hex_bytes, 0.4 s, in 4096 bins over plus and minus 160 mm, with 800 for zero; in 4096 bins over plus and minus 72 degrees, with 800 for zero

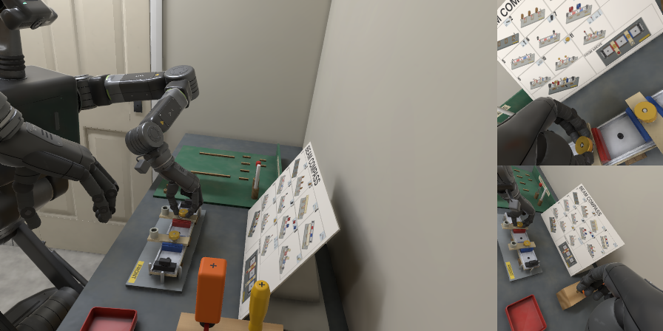R -219 282 386, 0 100 0, 84 0 54, 64, tips 14 7 124, 21 86 126, 4 87 126, -13 87 122, -27 89 109. L -120 518 763, -1 100 0, -100 -1 -3, 16, tips 15 -30 124, 25 -60 125, 6 -61 125, -10 -43 56, -22 -42 50. Base. Camera 593, 5 43 90, 99 -11 0

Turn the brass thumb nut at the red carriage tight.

8008008008008008005548008008008008008008008008008008008008008008008087EF7F680E80C8D8FD4800800800800800800800800800800800800800800800800800800
